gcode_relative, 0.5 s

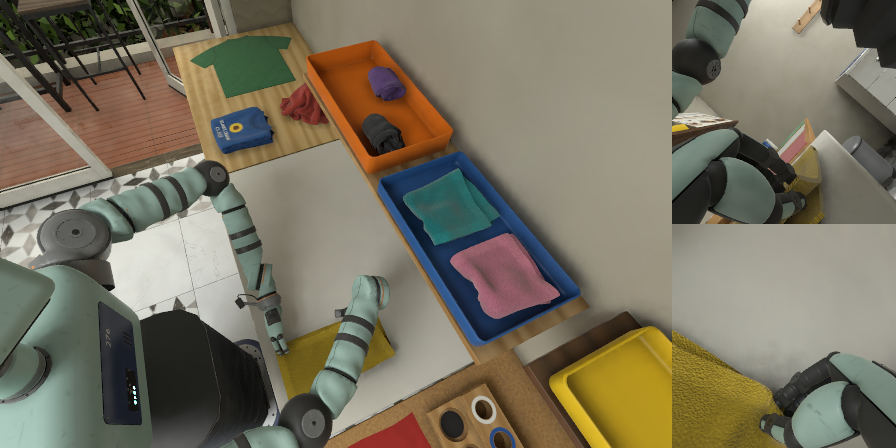R 572 -32 804, -9 -51 -85, 29 81 -51, 0, tips 17 34 103, 18 48 105, 4 45 103. L 336 -20 803, 1 -59 -81, -2 81 -59, 0, tips 15 -35 104, 20 -48 105, 4 -46 104. Base. Camera 405 -198 1696, 21 46 -86, 92 -39 1

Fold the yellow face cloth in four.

T1 G91 G1 X1.9 Y2.0 Z1.7 A2.8 B-0.5 C-2.7 S8.3
T1 M100 (thumb) -2.7 -23.3 9.2
T1 M100 (index) 1.1 16.3 6.0
T1 M100 (middle) -0.3 9.3 3.5
T2 G91 G1 X0.1 Y-3.6 Z1.9 A0.0 B0.0 C0.0 S7.0
T2 M100 (thumb) -2.0 24.2 10.1
T2 M100 (index) 1.0 -15.6 6.3
T2 M100 (middle) 0.5 -9.1 3.8
